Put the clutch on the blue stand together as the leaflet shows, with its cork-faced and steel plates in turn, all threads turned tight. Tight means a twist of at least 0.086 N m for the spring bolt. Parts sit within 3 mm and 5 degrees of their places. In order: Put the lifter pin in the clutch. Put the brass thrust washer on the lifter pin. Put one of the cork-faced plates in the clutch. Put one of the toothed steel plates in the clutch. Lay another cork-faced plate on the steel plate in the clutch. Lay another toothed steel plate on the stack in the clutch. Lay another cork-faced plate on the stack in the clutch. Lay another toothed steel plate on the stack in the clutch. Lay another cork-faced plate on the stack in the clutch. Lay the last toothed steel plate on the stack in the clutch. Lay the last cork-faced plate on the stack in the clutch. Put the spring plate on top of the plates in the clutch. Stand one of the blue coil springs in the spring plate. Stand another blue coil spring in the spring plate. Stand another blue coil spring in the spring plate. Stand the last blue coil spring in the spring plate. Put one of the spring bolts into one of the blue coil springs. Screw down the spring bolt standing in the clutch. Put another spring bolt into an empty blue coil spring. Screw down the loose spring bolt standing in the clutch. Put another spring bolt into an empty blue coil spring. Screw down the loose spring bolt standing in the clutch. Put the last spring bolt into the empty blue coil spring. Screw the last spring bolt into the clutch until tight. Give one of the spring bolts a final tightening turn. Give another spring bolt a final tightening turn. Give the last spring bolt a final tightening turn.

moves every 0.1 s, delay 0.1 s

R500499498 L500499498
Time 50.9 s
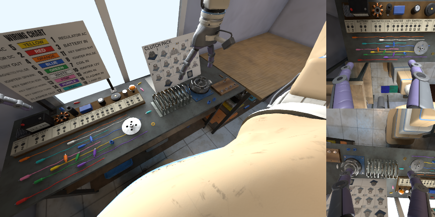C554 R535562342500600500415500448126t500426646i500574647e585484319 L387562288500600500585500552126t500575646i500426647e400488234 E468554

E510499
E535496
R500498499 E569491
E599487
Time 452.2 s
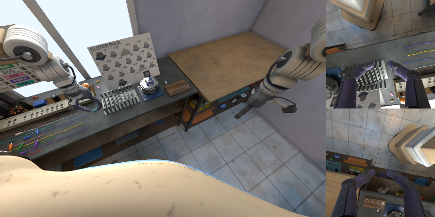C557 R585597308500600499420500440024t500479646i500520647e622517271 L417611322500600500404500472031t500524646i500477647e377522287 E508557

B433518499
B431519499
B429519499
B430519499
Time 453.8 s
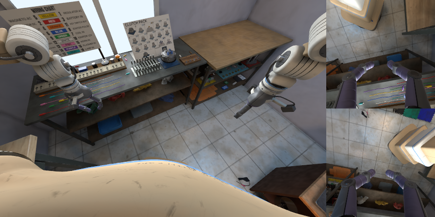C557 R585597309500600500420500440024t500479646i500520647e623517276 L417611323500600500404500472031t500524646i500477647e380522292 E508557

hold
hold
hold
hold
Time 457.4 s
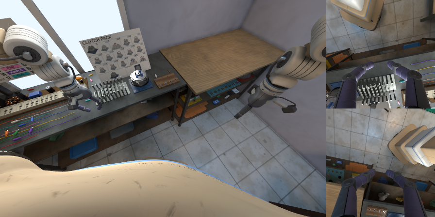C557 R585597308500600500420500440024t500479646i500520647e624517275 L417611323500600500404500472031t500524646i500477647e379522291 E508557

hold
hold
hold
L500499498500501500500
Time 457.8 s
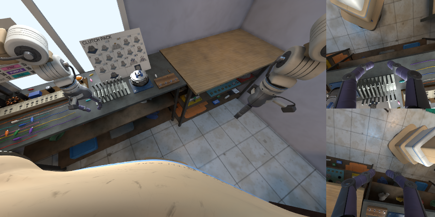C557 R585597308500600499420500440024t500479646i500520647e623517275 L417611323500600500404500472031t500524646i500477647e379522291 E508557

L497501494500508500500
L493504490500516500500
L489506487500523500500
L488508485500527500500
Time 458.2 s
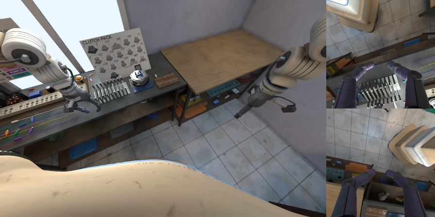C557 R585597308500600499420500440024t500479646i500520647e623517275 L414613320500600500400500493031t500524646i500477647e376524288 E508557

L487509483500529500500
L487510483501529500500
L488511482501529500500
L489513481500529500500
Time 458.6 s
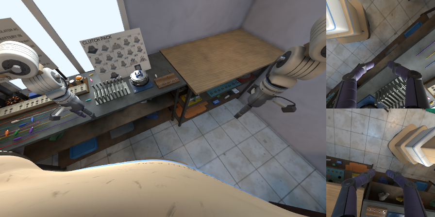C557 R585597308500600499420500440024t500479646i500520647e624517275 L408618313500600500407500536031t500524646i500477647e371528281 E508557

L490516480500529501500
L490518479500529501500
L490520478500530500500
L490522478500529500500
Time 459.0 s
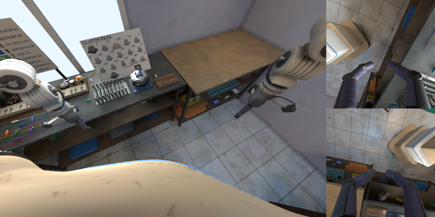C557 R585597309500600499420500440024t500479646i500520647e623517275 L404627304500600500430500572031t500524646i500477647e368532275 E508557

L490523477500529500500
Re499499501 L491523477501530500500e494513483
L491523477501530500500
L491522477500529500500
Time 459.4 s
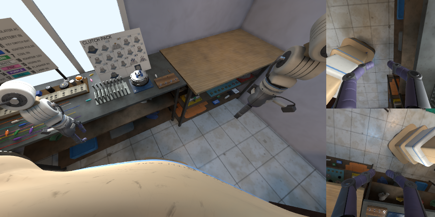C557 R585597309500600500420500440024t500479646i500520647e623516275 L400638295500600500468500595031t500524646i500477647e365537267 E508557

L492522478500528500500
L492522479500528500500
L493517482501523500500
L495512486501517500500
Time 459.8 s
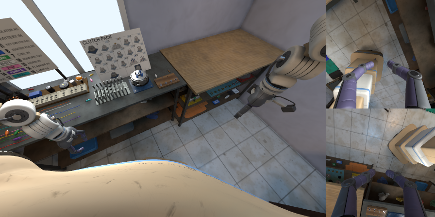C557 R585597309500600499420500440024t500479646i500520647e623517275 L396647287499600500506500600031t500524646i500476647e364539264 E508557

L498506492501509500500
hold
hold
hold
hold
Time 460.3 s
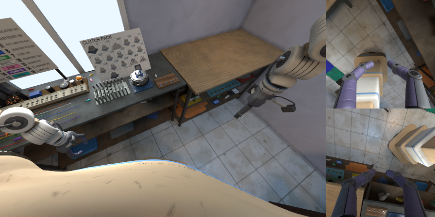C557 R585597309500600499420500440024t500479646i500520647e623517275 L395649285499600500514500599031t500524646i500476647e364539263 E508557

hold
L502498500
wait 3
R501500499 L500500499
R501504499e499504501 L500503499e500505500
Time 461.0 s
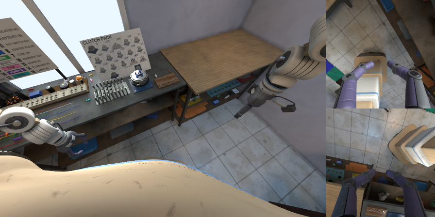C557 R585597309500600499420500440024t500479646i500520647e623517275 L396649285499600500514500599031t500524646i500476647e364539263 E508557

R501509499e499510501 L501508498e500511499
R500513498e499515501 L501513498e500517499
R500517498e500519501 L501517499e500520500
R501522499e500523502 L500521499e500523501
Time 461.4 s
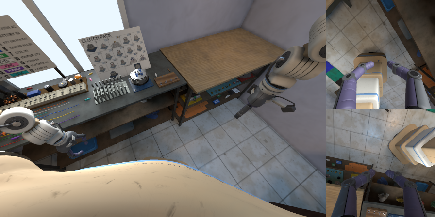C557 R585597308500600499420500440024t500479646i500520647e623518275 L396649285499600500514500599031t500524646i500477647e364541263 E508557

R501526499e500525502 L500525499e501525502
R501527499e500525502 L501526499e501526503
R501523499e500524502 L501523499e501525501
R500520499e500522501 L501520499500500499500e500522500
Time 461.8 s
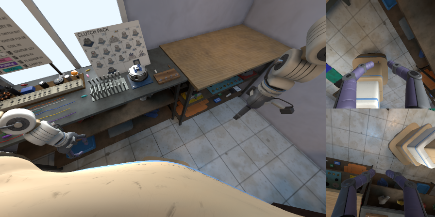C557 R585599308500600499420500440024t500479646i500520647e624519275 L396651284499600500514500599031t500524646i500476647e364542262 E508557

R500520498e500521501 L500519498e500522500
R501521498e500522502 L500520499500500500500e500523501
R501521499e500522502 L500521499e501523502
R500519499e500521502 L501519499e501521502
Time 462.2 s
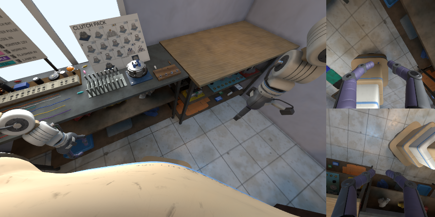C557 R585599307500600499420500440024t500479646i500520647e624519275 L395651284500600500514500599031t500524646i500476647e364542262 E508557

R500518499e500519502 L501517499e500520501
R501518499e500519501 L501517499e500520500
R501520499e500521502 L500519499e500522501
R501520499e500522502 L500520499e500522501
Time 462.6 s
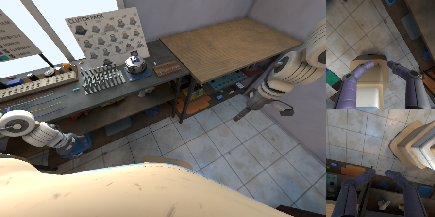C557 R585599307500600499420500440024t500479646i500520647e624518275 L396651283500600500514500599031t500524646i500476647e364541261 E508557

R501521498e500523502 L500521499e500523501
R500519499e500522502 L501519499e500522501
R500520499e500522502 L501520499e500522501
R501521499e500522502 L500521499e500523501
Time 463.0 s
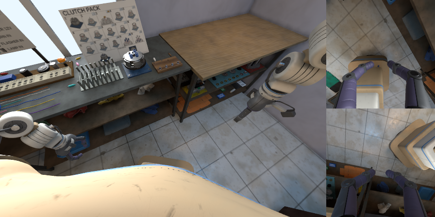C557 R584599305500600500420500440024t500479646i500520647e624517274 L395650282500600500514500599031t500524646i500476647e363540260 E508557

R501522498e500523502 L500521499e500523501
R501522499e500523502 L501521499e500523502
R501521499e500523502 L501521500e500523502
R501518499e500521502 L500518500e500521501
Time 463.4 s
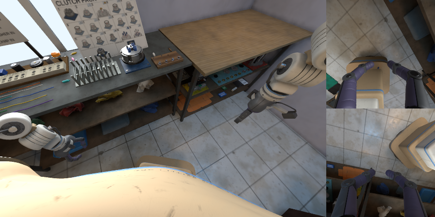C557 R584598304500600499420500440024t500479646i500520647e624518273 L395650280500600500514500599031t500524646i500476647e363541259 E508557

R500513499e500517501 L500513499e499517499
R500508499e500510501 L501508499
Re501506501
hold
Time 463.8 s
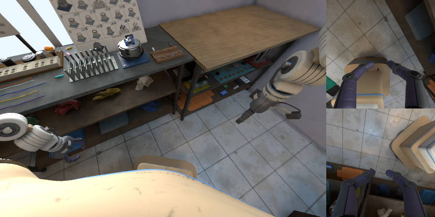C557 R584596303500600500420500440024t500479646i500520647e625516272 L395648279500600500514500599031t500524646i500476647e363538257 E508557

L500500499
hold
hold
hold
R501502499 L501501499
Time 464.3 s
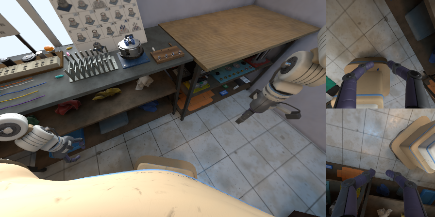C557 R584597303500600500420500440024t500479646i500520647e624516272 L395648279500600500514500599031t500524646i500476647e363539257 E508557

R501506499e500506501 L501505499e500507501
R501511499e500512502 L500510499e500512501
R500515499e500517502 L500514499e500516501
R500519499e500521503 L500519499e500520502
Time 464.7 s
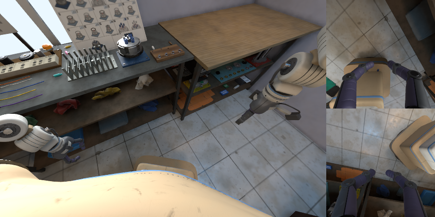C557 R584597302500600499420500440024t500479646i500520647e625516272 L395649278500600500514500599031t500524646i500476647e363539257 E508557

R501524498e501524503 L500523499e501524503
R501527499e501526504 L500526499e501526504
R501528499e501527504 L500527499e501526505
R500523499499500500500e501524504 L501522499500500500500e501523504
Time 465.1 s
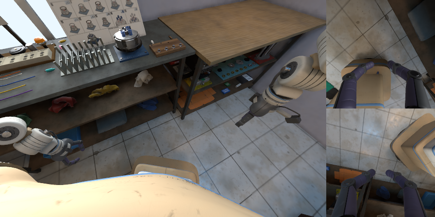C557 R584599300500600499420500440024t500479646i500520647e625517271 L394650276500600500514500599031t500524646i500476647e362539256 E508557

R500519499e500521503 L500519499e500520503
R500520499e501521503 L500519499e500520503
R501519499e502521502 L500519499e500520503
R501520499e502522502 L501519499e500520503
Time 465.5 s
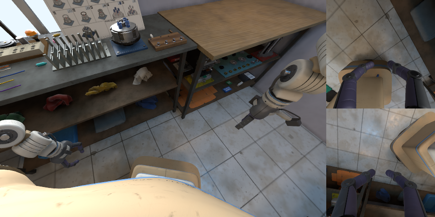C557 R583598297500600498420499440024t500479646i500520647e625517270 L394650274500600499514501599031t500524646i500477647e362538254 E508557

R500521499e502523503 L501521499e501521504
R500518499e501519503 L500518499e500518504
R500517499e501517502 L500516499e500517503
R501519499e502520503 L500518499e500519504
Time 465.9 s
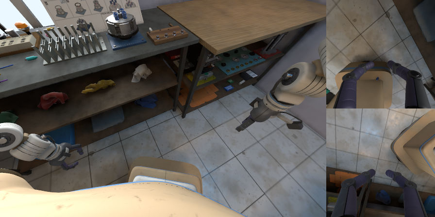C557 R583599295500600499420499440024t500479646i500520647e625517268 L394650271500600499514501599031t500524646i500476647e362537253 E508557

R501521499e502523503 L500520499e500521504
R500522499e502524503 L500521499e501522504
R500522499e502524504 L500522500500500500500e501522505
R500521499e502523504 L500522499e501521505
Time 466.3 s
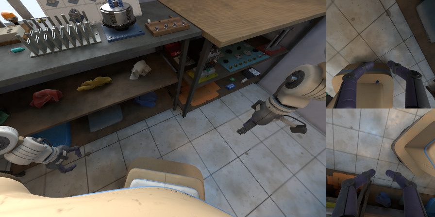C557 R583598292500600499420499440024t500479646i500520647e626517266 L393649268500600499514501599031t500524646i500476647e362536252 E508557

R500519499e502521503 L500519499e501519504
R500520500e502522504 L500520500e501520505
R501521500e502523504 L500520500e501520505
R501520499e502523503 L501520500e501519505
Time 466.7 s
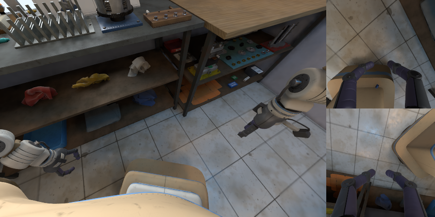C557 R582597289500600498420499440024t500479646i500520647e626516265 L393649265500600499514501599031t500524646i500476647e361534251 E508557

R500516499e502520503 L501516501501500500500e501516505
R500512499501500500500e502516502 L500512499e501512505
R500507499 L500507500
L500502500501500500500
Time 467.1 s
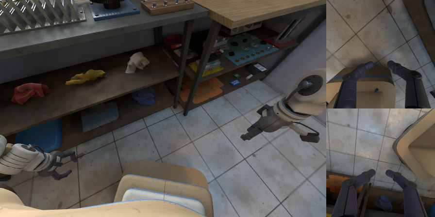C557 R582594286500600500420500440024t500479646i500520647e627514262 L393646262500600499514501599031t500524646i500476647e361530249 E508557

hold
R501500499
hold
hold
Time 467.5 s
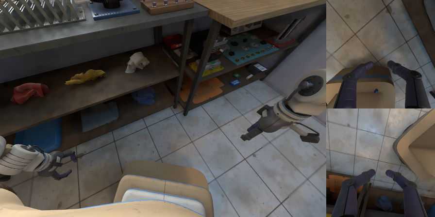C557 R582595286500600499420500440024t500479646i500520647e627514262 L392647262500600500514500599031t500524646i500476647e361531249 E508557

R500501499 L500500499
R500506499e501507502 L500505499e500505504
R500514499e501516504 L500513498499500500500e501512507
R500521499499500500500e502523505 L500519498e501519507
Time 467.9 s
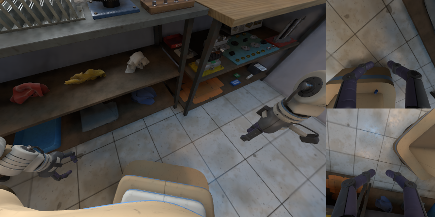C557 R582595285500600499420500440024t500479646i500520647e627514262 L392647262500600500514500599031t500524646i500476647e361530250 E508557

R500525499e502525506 L500523499e501523507
R501525499e502526505 L500525499e501524508
R501520500e503523504 L500520500e502519509
R500513500501500500500e503517503 L501513501e502512509
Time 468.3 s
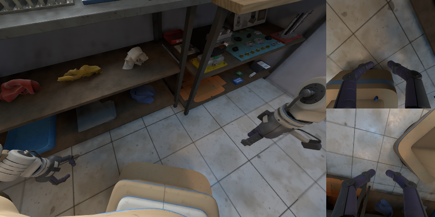C557 R581595281500600499420499440024t500479646i500520647e627515260 L392647257500600499514501599031t500524646i500477647e361529249 E508557

L501506501501500500500e501506507
R500499499
R500498499
hold
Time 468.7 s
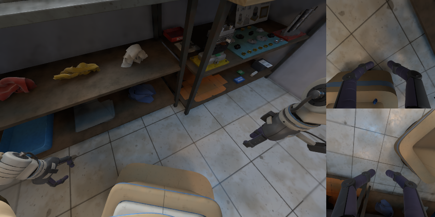C557 R581594280501600500420500440024t500479646i500520647e627513259 L392646257500600500514500599031t500524646i500476647e362527250 E508557

L500499499
L500499499500499500500i500501500
L502499499498493499500t500496499i500506498
L504499499496486497500t500501500i500501500
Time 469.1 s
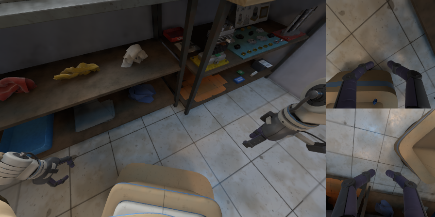C557 R581594280501600499420500440024t500479646i500520647e627513259 L392646256501600499509501600029t500523646i500478646e361528250 E508557

L506499499495479495500t500497500i500505499
L507499498494475495500t500501501i500498501
L507499498493473495500t500497499i500504499
L507499499493472494500t500501501i500498501
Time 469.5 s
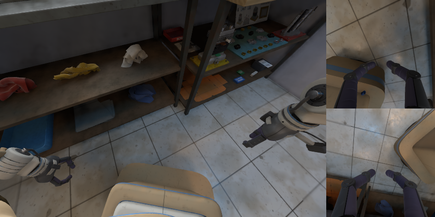C557 R581594280501600499420500440024t500479646i500520647e627513259 L395646256508599493480509598026t500522646i500480646e361528250 E508557

L507499499493472494500t500501500
L507498498493473494500
L507499498493473494500
L507499499493473494500
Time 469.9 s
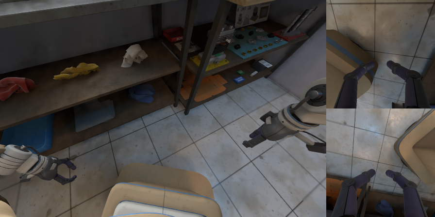C557 R581594280501600499420500440024t500479646i500520647e627513259 L399646255523597488440523577027t500523646i500479647e361528250 E508557

L508499498493473494500
L509499498494473495500
L509500497494473495500
L510500497493473494500
